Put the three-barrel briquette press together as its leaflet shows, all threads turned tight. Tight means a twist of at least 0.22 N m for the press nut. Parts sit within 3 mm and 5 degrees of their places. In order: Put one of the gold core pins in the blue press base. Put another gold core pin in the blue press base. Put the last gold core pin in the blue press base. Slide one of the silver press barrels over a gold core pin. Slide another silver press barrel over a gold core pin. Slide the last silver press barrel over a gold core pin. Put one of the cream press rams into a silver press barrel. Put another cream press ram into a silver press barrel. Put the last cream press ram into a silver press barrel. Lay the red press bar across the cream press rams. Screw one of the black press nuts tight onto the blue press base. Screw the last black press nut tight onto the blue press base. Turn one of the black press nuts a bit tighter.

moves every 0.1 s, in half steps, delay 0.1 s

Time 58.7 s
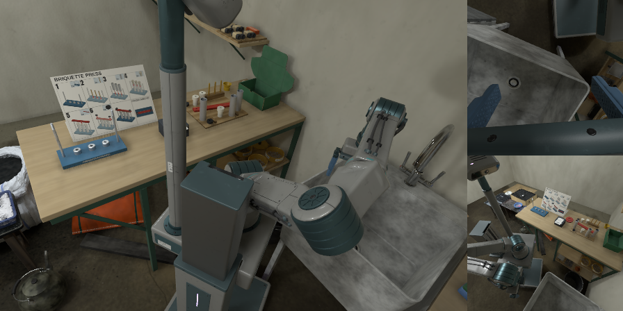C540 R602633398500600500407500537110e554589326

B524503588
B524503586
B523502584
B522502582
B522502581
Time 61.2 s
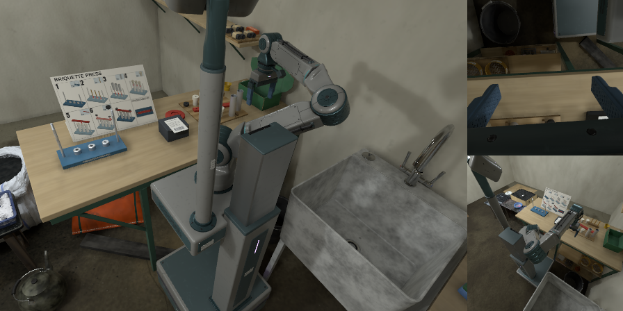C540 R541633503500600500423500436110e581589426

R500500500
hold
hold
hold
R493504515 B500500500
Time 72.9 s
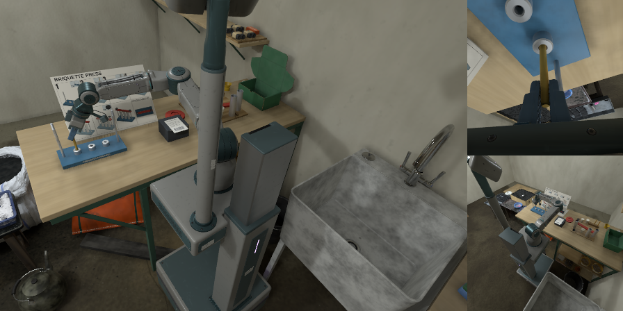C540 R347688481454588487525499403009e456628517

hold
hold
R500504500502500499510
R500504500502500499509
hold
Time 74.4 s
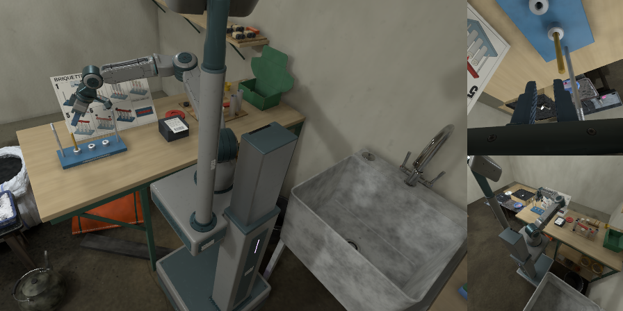C540 R353672490453588491518499402032e463611516

R571484594500522503500e585482524
R572490596498524501500e584484519
R574494595500526500500e581486514
R575500594501526502500
R577500593501528502500
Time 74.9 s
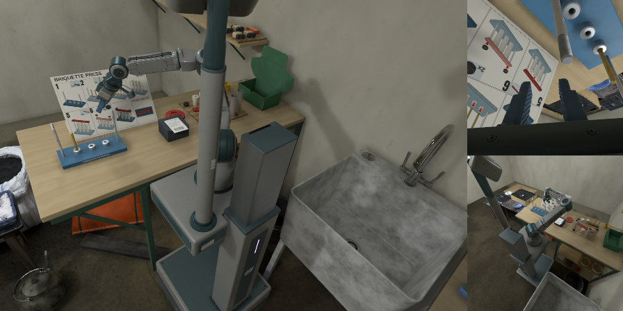C540 R371669515451587501497500400032e485606522

R577502593500530500500
R577504593500530500500
R579506591501530502500e569494498
R580506590501530502500
R580506590501532502500
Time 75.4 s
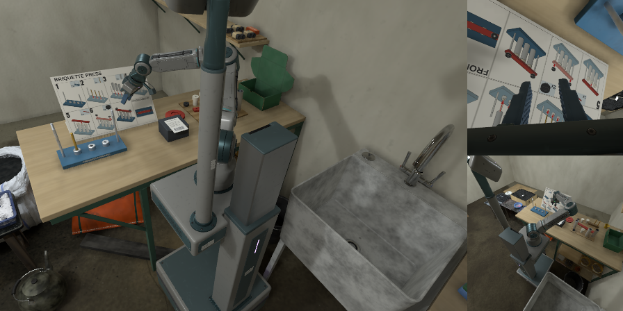C540 R392670539451586515471500404032e504603522

R580506590501532502500
R581506592501532502500
R583506591501532502500
R582506589501534502500e543500492
R582506589501534502500e539502492
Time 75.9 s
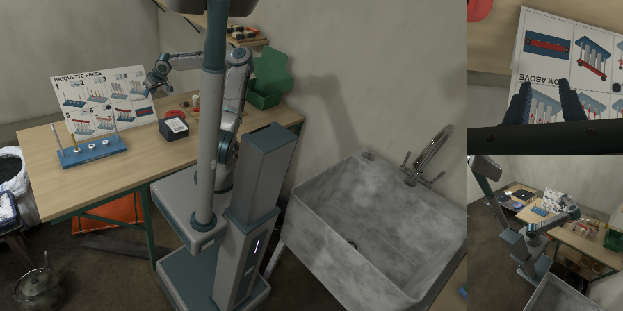C540 R413671562456585528445499417032e518601520

R583506591503534500500e534502493
R585506590503532500500
R584506588503532500500
R584506588503532500500
R584506588501532502500
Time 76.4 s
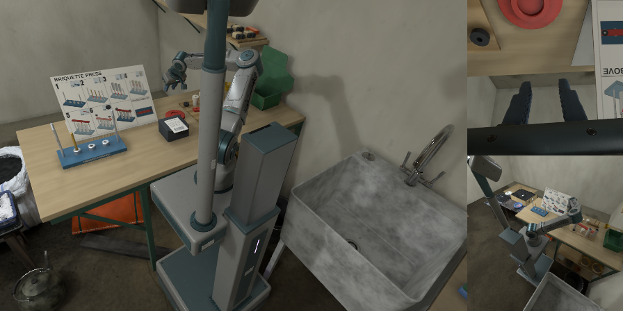C540 R434673585466584541423500436032e527602518

R585506587501532502500
R585506587503530500500
R584504588503530500500
R584502588503530500500
R584502588503528500500
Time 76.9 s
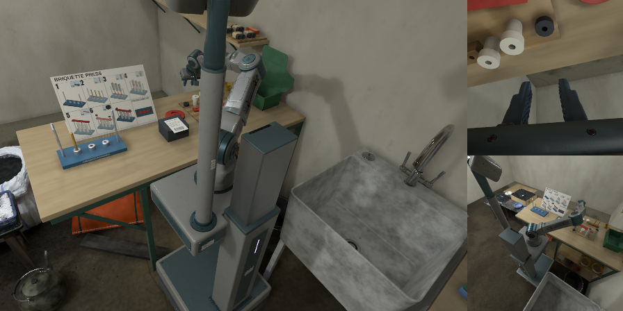C540 R456674608477583550408499460032e530606519

R584502588502526499500
R581502588502526499500
R581502588503524500500
R581500588503522500500
R577500585503520500500
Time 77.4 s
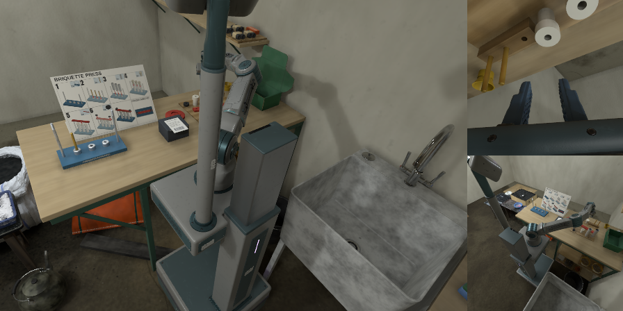C540 R478675631489583555402499482032e528614523

R567504578503518498500
R548508559503514498500
R529514534502508499500
R510512515
R503506505
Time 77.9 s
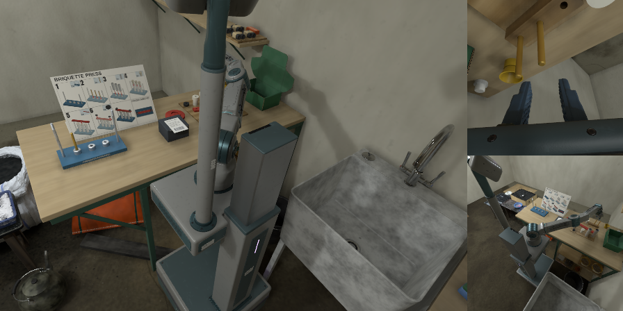C540 R491678646496582556400500494032e518626528

hold
hold
R498512501
R498524501502502499500
R500534500
R502536499
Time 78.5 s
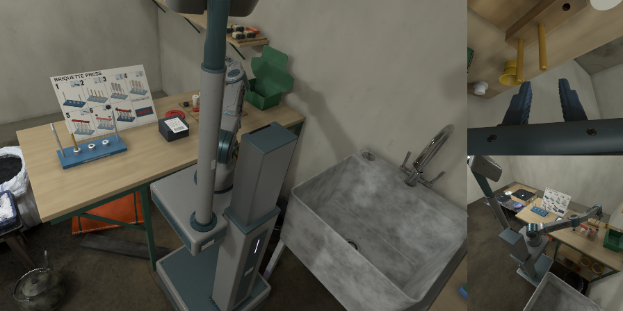C540 R491681647497582557400500494032e517628529

R502536499501500502500
R498534501
R500528500
R500522500
R500516500
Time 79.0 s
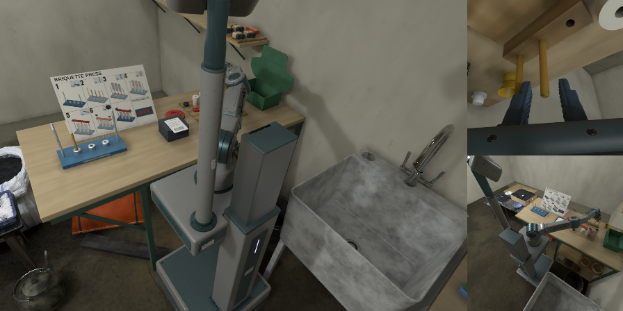C540 R491689647497582558400500494032e518632529

R500510500
hold
hold
R499500498500500500468
hold
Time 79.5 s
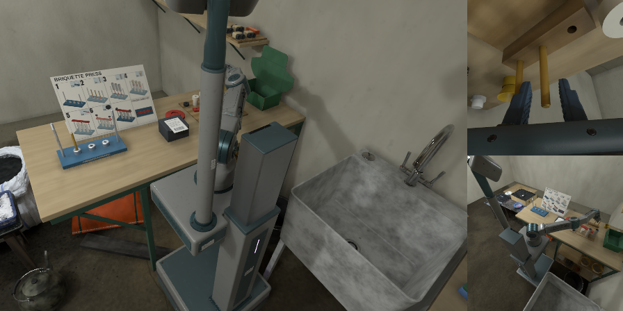C540 R491691647497582558400500495032e518633529

hold
hold
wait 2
R500484500
R500468500
R500452500
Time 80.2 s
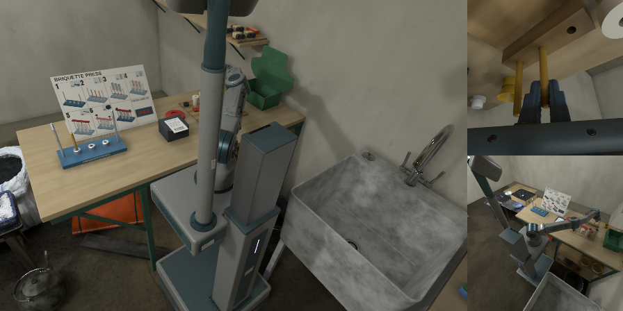C540 R491691647497582558400500494009e519632529

R497446495
R481438479500498500500
R464438459500496500500
R446442440500492500500
R432454428500490500500
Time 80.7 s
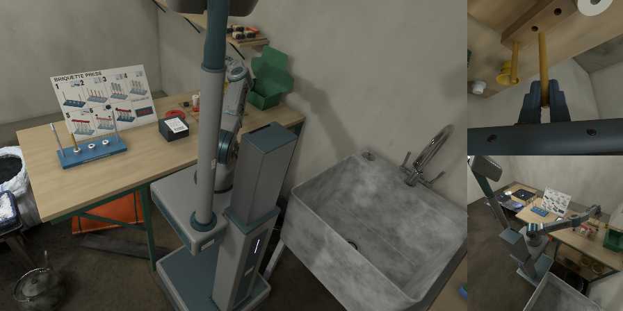C540 R487677643496581558400500493009e521622527

R425464421499490498500
R423470417497490500500
R421474419498488501500
R421476419498488501500
R418478418498486501500
